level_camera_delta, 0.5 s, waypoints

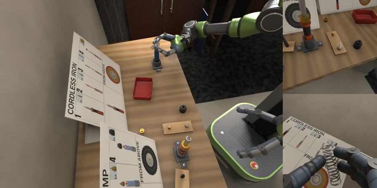R 32 503 589, -86 -34 -38, -16 -52 84, 13, tips 0 -15 146, 12 14 147, -12 17 146. L 274 515 179, -79 57 23, 28 0 96, 126, tips 0 75 145, 12 -74 147, -12 -74 147. Camera 682, -7 84 54, 100 9 0

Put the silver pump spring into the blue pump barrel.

R491498518460526484487t500506498i500495498m500496499 L499500500500500500500
